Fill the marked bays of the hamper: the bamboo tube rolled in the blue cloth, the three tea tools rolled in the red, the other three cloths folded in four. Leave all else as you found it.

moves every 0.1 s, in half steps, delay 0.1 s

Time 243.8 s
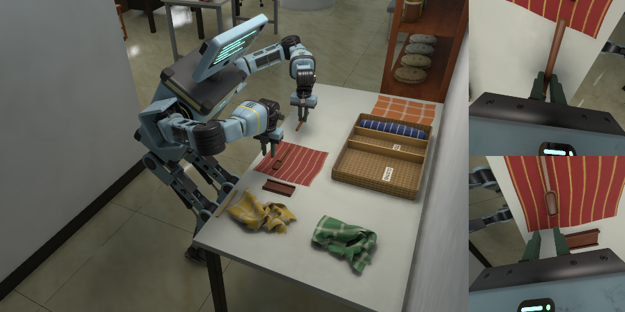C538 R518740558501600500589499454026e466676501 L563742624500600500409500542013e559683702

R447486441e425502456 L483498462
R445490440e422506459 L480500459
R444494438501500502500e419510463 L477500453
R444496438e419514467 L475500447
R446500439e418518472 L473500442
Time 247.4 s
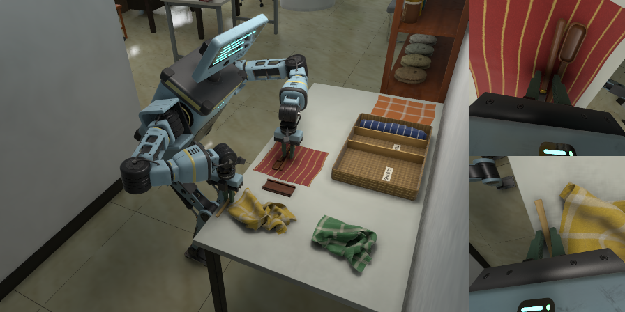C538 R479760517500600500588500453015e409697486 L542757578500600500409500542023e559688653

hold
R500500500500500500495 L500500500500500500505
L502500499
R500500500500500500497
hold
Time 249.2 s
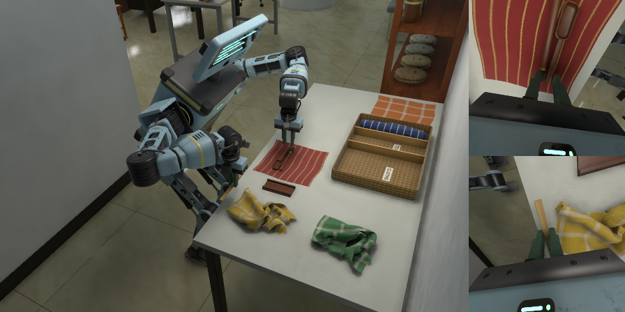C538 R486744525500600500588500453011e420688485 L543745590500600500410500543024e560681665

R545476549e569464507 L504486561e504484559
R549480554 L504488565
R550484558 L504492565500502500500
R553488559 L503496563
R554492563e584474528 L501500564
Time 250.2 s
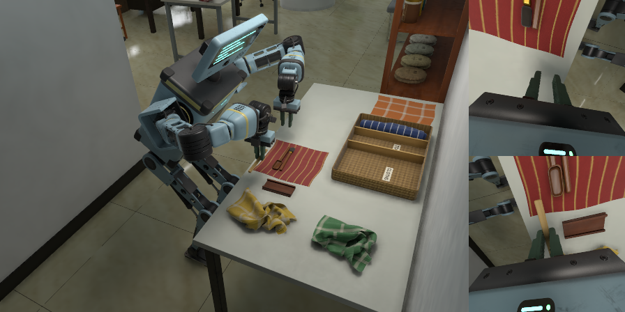C538 R514739557500600500589500454011e463676499 L544743621500600500411500545024e560681697

R553508559e566492549 L498506539
R550510556 L497506536500502500500
R548512552 L495506532e490500530
R545514549 L496504519
R541516544
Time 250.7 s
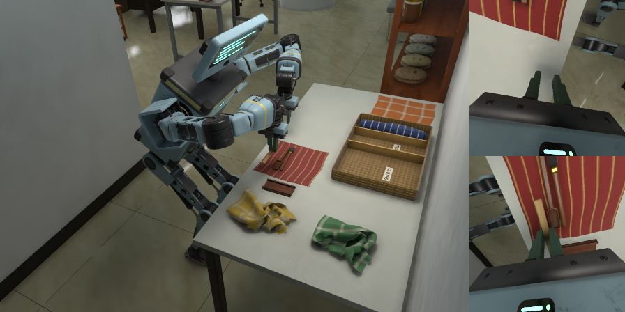C538 R528742571500600500589500454011e479675512 L543744630500600499411501546024e558682706

R535518540
R532520537
R528524534
R525526527
R519532521e520510524
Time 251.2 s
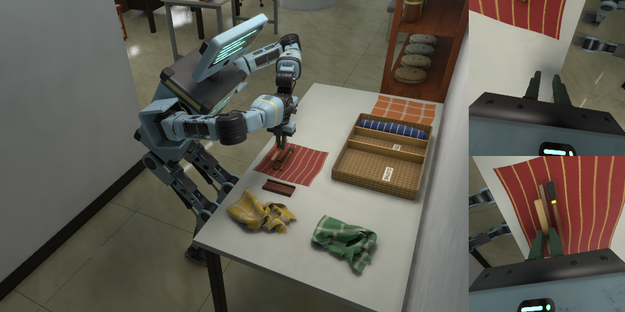C538 R536747581500600500589500454011e488680521 L543745630500600500411500546024e558682706

R515534516e516510519
R507520508e511510511
hold
R500500500499500498500 L500500500
hold
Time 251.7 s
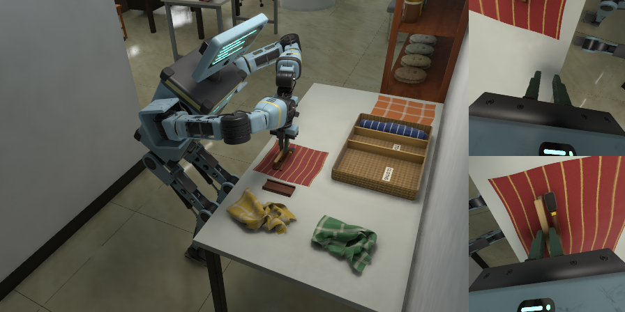C538 R538752583500600500589500454011e491681524 L543745630500600500411500546024e558682706

hold
R500506500
R500514500
R500520500
R500518500500500500505
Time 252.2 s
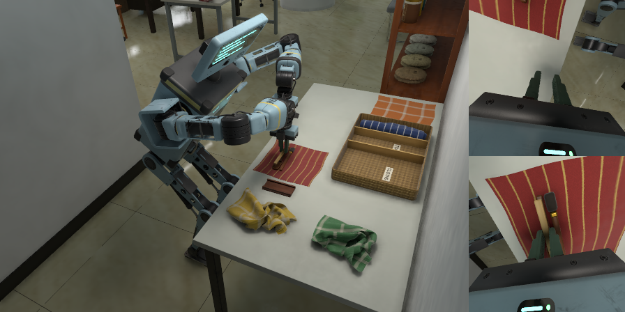C538 R538755583501600500589500454011e491683524 L543745630500600500411500546024e558682706

R499510498
R497504499500500500506
R496500501
hold
R498498501
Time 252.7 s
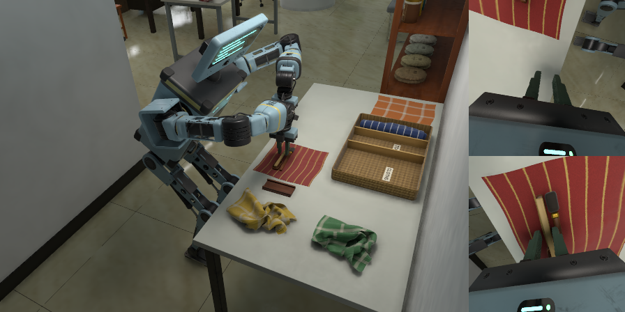C538 R537756583501600500589500454022e491683523 L543745630500600500411500546024e558682706

R498500501
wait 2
R497490499 L496502491
R492480497 L492502479
R486476492 L487502471
R480480488 L486502469
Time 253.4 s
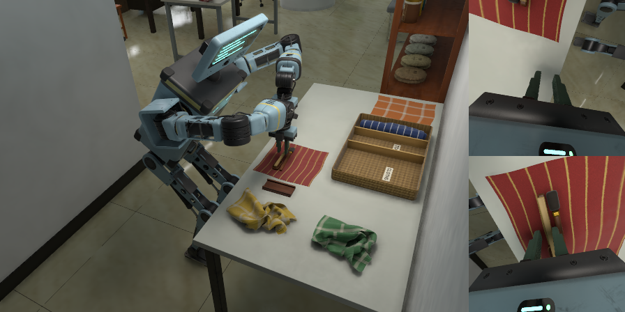C538 R536753583501600500589500454022e490682522 L542745627500600500411500546024e559682701

R472484483 L484504465
R467488481 L483508462
R463492478e475488473 L481510458
R460498475e472488472 L480512454
R458504475 L480514454
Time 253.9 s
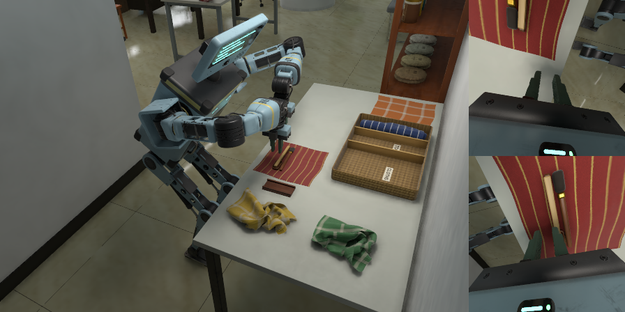C538 R528750578501600500589499454022e483679515 L538747617500600500411500546024e561681688

R458506475 L481516456500500500500e502496445
R462510478 L484520459
R465516481 L486522463
R471518486 L488522470
R476520488499500503500 L491522476
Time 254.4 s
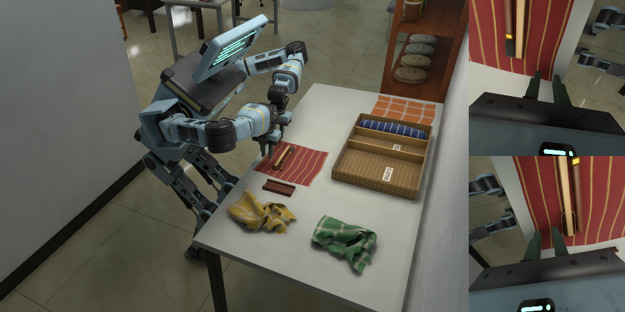C538 R518753572501600500589499454022e477680508 L533752606500600500411500546024e562683675

R481520490 L492520479
R484518493 L493518483
R490510497 L496512489
L499504496
hold
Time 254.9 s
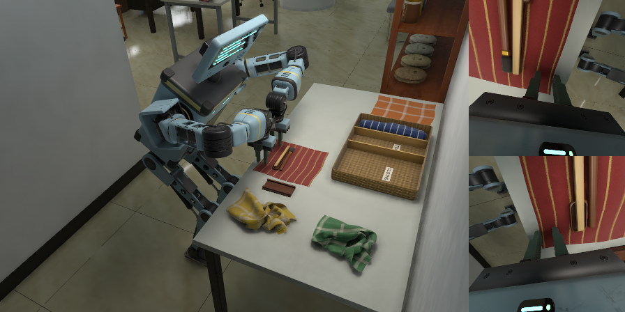C538 R514756571500600500589500454022e475682506 L531756602500600500411500546024e562685671

hold
R504512499 L506510498
R505522496e505508502 L509520496
R503520497e502504499 L507520497
R502510499 L502512499
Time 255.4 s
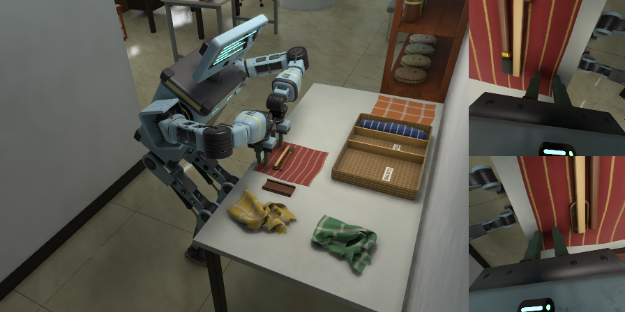C538 R514759570500600500589500454022e476683506 L533759601500600500411500546024e562686670

hold
hold
hold
R500502500500500500495 L500502500500500500495
R502502499500500500490 L502502499500500500491
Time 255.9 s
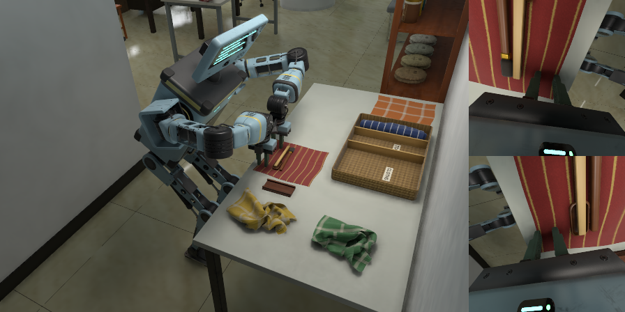C538 R514760570500600500589500454017e476683506 L532759601500600500411500546019e563687670

R504502499 L504502499
R504502499500500500497 L506502498500500500495
R504502499
R504502499500500500497 L504502499500500500497
R503502497 L505502496
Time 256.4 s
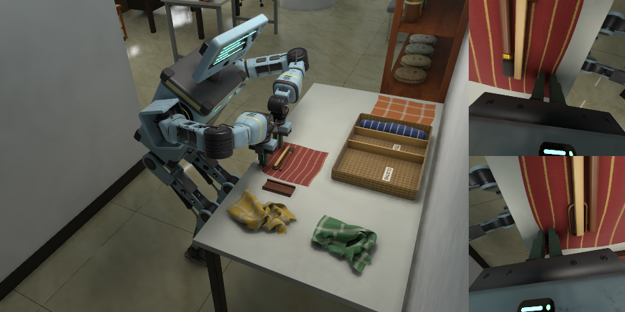C538 R515760570500600500589500454004e476683506 L533759601500600500411500546005e563687670

R503502497 L506502498500500500495
R505502496 L504502499
L504502499
R504502499 L504502499
hold
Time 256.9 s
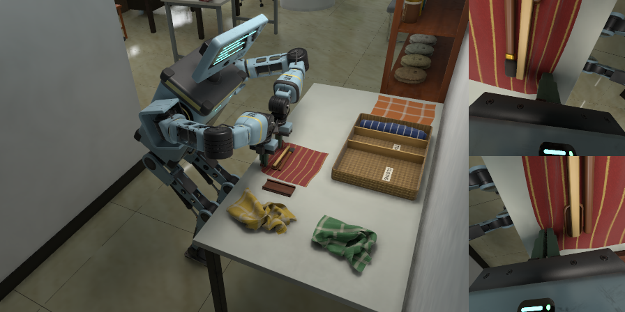C538 R516760569500600500589500454004e476683506 L534759600500600500411500546000e563687670

hold
hold
L500502500500500500510
L496502501500500500519
hold
L495502504500500500516
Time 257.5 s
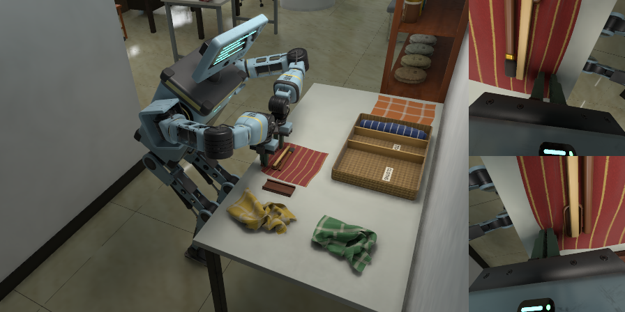C538 R516760569500600500589500454004e476683506 L534759600500600500411500546019e563687670

L495502504
hold
L498504501503500501500
hold
hold
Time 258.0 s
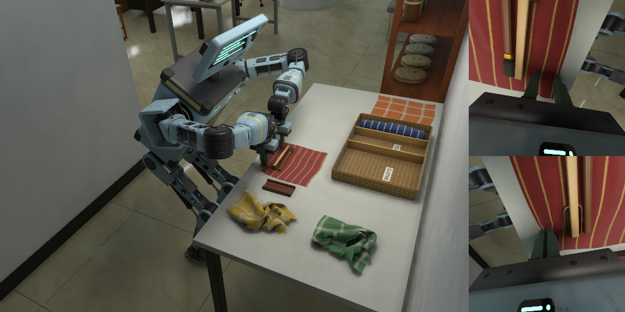C538 R516760569500600500589500454004e476683506 L533760601499600501411499546028e563687670

hold
L501504502501500502495
hold
hold
hold
L502504499500500500496
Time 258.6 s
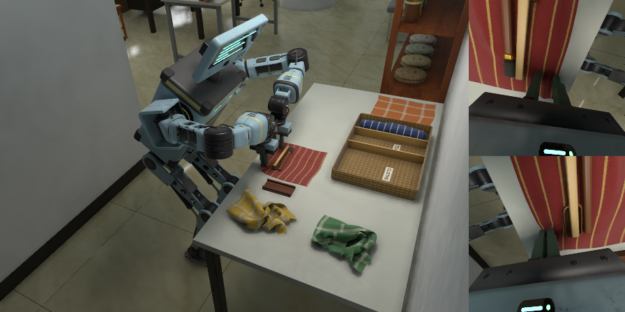C538 R516760569500600500589500454004e476683506 L533759601499600500411499546023e563687670

hold
hold
hold
L502504499500500500495
hold
hold
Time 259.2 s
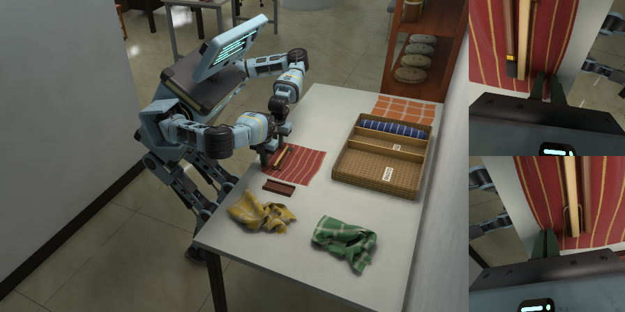C538 R516760569500600500589500454004e476683506 L533760601499600500411499546014e563687670

hold
L503504501500500500496
hold
hold
L502504499
L502504499502500499497
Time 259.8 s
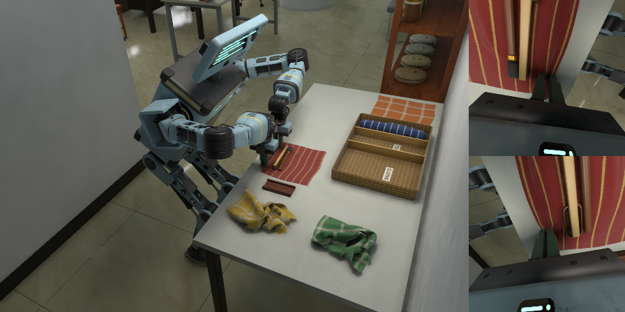C538 R516760569500600500589500454004e476683506 L533760600499600500411499546010e563687670

hold
L503504501501500502504
hold
L502504499500500500495
hold
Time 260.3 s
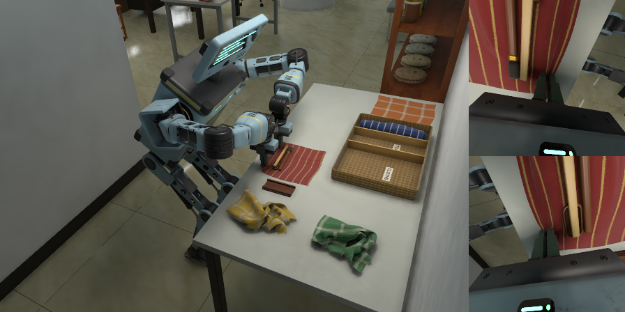C538 R516760569500600500589500454004e476683506 L534760600499600500411499546005e563688670

hold
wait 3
R502492499 L504494499499500498500
R503482497 L506482498e496480501
R507474495500500500495 L509472496e497480503
R512472493 L512470493e498482505
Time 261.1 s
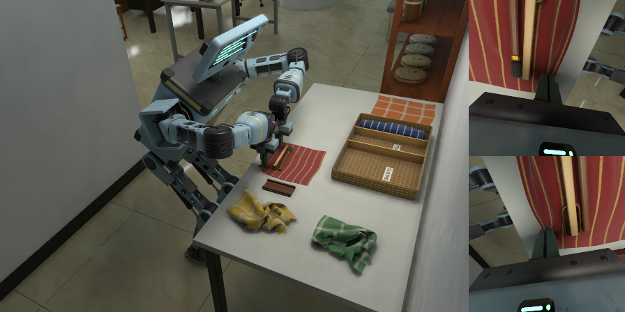C538 R516758569500600500589500454002e476682506 L535757600500600500411500546002e562685670

R520472490 L520474490
R525478488 L524478489
R531482486 L528480485
R530488484 L530488484
R532494483 L530496484
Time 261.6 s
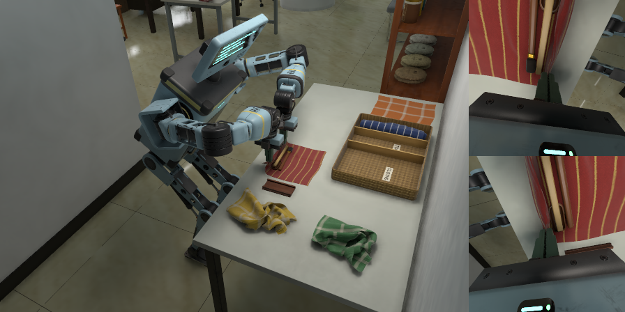C538 R523751566500600500589500454002e476680507 L541751597500600500411500546002e562683670

R532500483 L530500484499500498500
R530506484e506502504 L530504484
R528508485e507500506 L529508487
R527510487499500498500 L527512487
R524512489 L522512489
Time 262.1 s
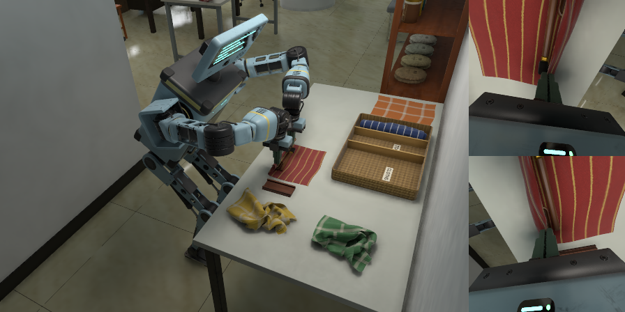C538 R531752561500600500589500454002e478682508 L548752593500600500411500546002e562685668

L512508493
hold
R500500500
hold
hold
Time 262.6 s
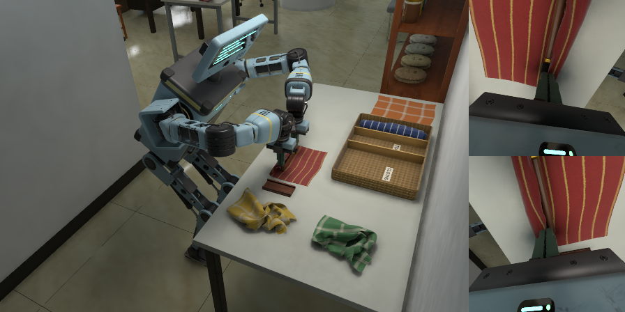C538 R533754560500600500589499454002e478682508 L550753592500600500411500546002e562686667

hold
R504500499507500512500 L504500499507500512500
R509500496514500525500 L506500498512500525500
R511502496518500530500 L507500495514500531500e499518475
R511500496515500528500 L509500495515500528500e496514467
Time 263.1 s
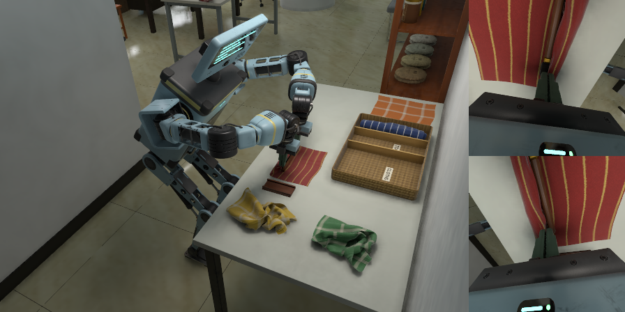C538 R535754560486599508587516454002e481686510 L552753591485599507412484546002e562689664

R509500496515500528500 L507500495515500528500
R509500496515500528500 L506500498515500528500
R511500496515500528500 L507500497515500528500
R510500494515500527510 L507500495513500527510
R506500498508500516500 L504498499509500518500
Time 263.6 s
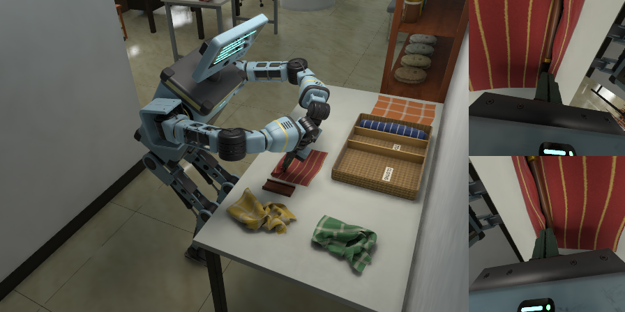C538 R537754558461590521579544458007e488694517 L553753590461590520421456542011e560695654

R500496500502500506521 L500496500504500505517
R494490502 L496492501
R494488502e497484499 L496490501
R498492501e497490499 L499492503
Re500498500
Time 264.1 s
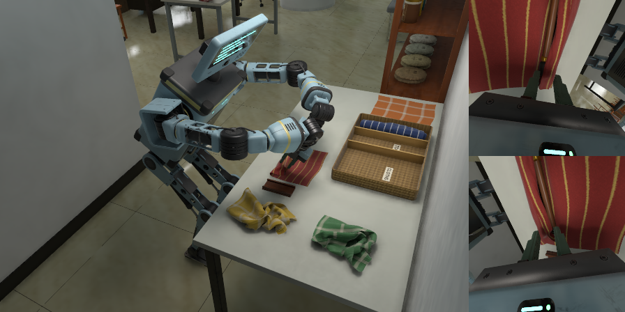C538 R537752558459588522578547459028e489692517 L553751590459588522422453541028e560695654

L500500500
hold
R500500500499500498515 L497500499499500498515
R498496505492500486500 L496498500493500488500
R494494511485500473522 L492494501485500473526e507470536
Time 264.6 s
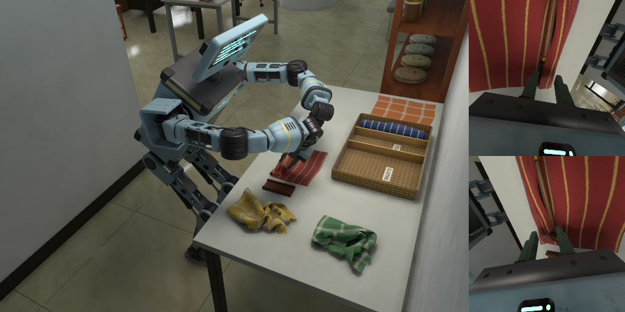C538 R537752559462590520580543458043e488691516 L553751590462590520420457542043e560694655

R491492514483500468500 L488492502483500466500e506460538
R491494514483500468508 L488492502483500468508e504466537
R496500512484500470500 L491500499485500472500e502474527
R497508510485500473507 L493508498485500473507
R499510509489500476500 L493512498486500475500
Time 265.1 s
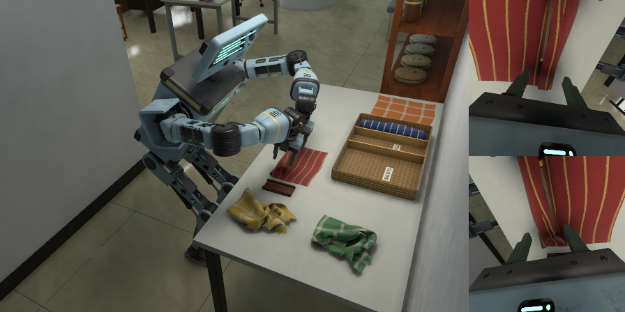C538 R535751562490599506588512454072e482684511 L550751590489599506412488546072e561686664

R499512509489500478500e494480500 L494512500487500477500
R500520506492500486500e498492501 L496520500492500486500
R501528502e502508499 L498528501
R501532497 L500532500
R502528499 L500528500
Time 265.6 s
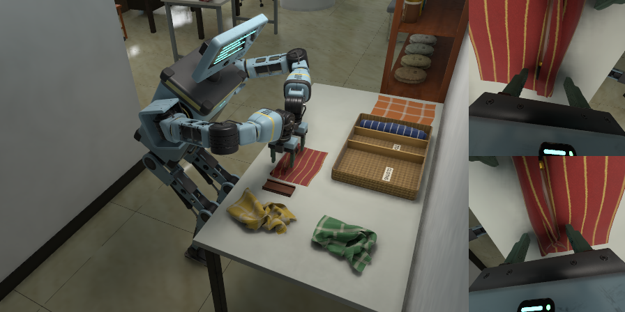C538 R535757563500600500589500453072e481683511 L549756590500600500411500546072e562687666

R500518500 L500516500
hold
L500502500
hold
R500500500500500500497 L500500500500500500497
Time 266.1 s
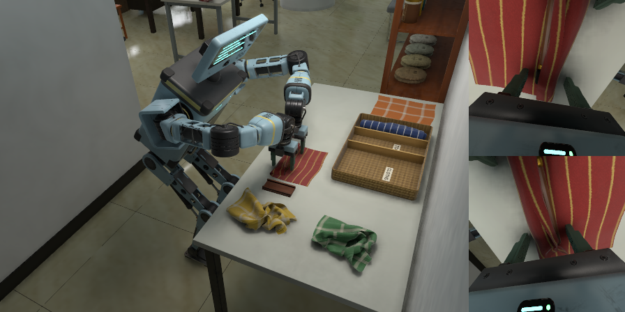C538 R535759563500600501589500454072e481685511 L549759590500600500411500546072e562688665

R498500501
R496500501500500500497 L500500500500500500497
R496498501
R497498503498500501497 L500500500500500500497
L500500500
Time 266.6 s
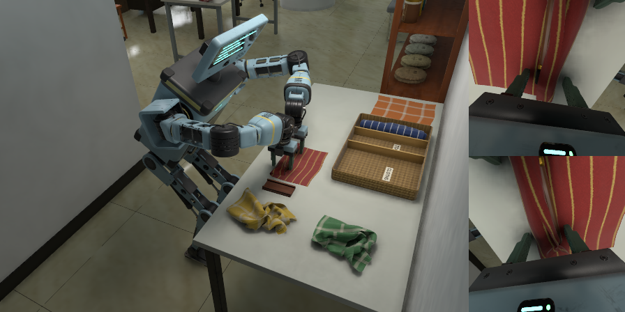C538 R534759564500600500589500453063e481684511 L549759590500600500411500546063e562688665

R498502501500500500497 L500500500500500500497
hold
R500500500500500500497 L500500500500500500497
hold
R500500500500500500497 L500500500500500500497
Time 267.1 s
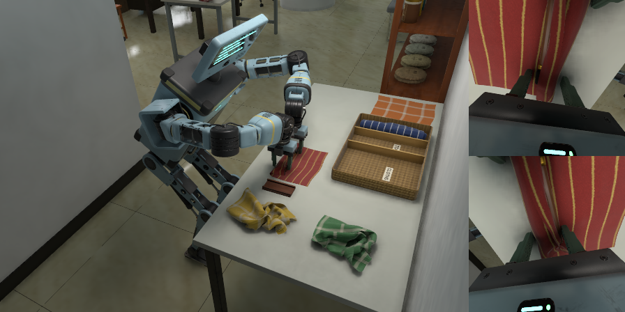C538 R534759564500600500589500454057e481684511 L549759590500600500411500546057e562688665

hold
R500500500500500500497 L500500500500500500497
hold
R500500500500500500497 L500500500500500500497
hold
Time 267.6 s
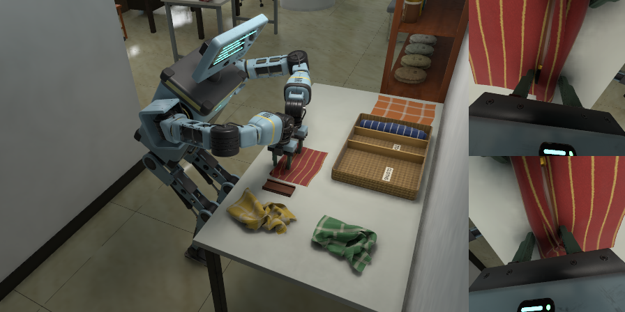C538 R534759564500600500589500453048e481685511 L549759590500600500411500546048e562688665

R500500500500500500497 L500500500500500500497
hold
R500500500500500500497 L500500500500500500497
hold
L498502501500500500497
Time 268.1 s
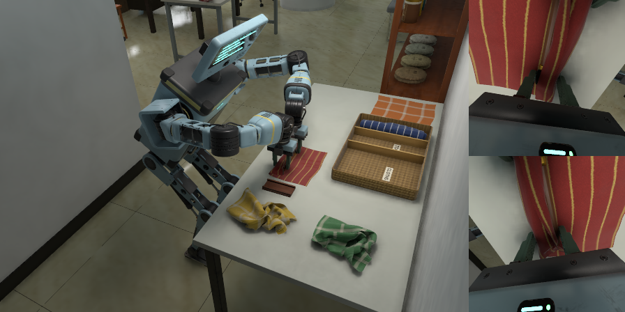C538 R534759564500600500589500454046e481684511 L549759590500600499411500546043e562688665

hold
hold
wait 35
L498502501503500501497
hold
L498500501501500502497
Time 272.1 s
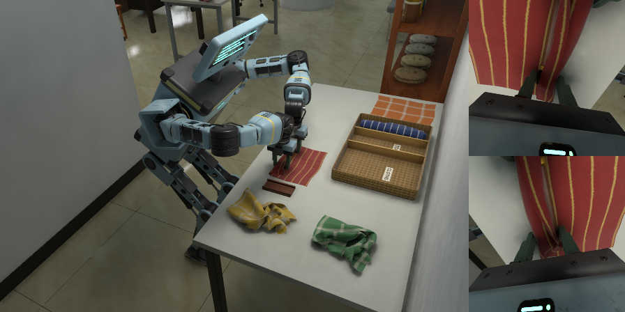C538 R534759564499600500589501454046e481684511 L549759590501600500411500546038e562688665

L498502501501500502497
hold
L504502499500500500497
hold
L506502498499500498497
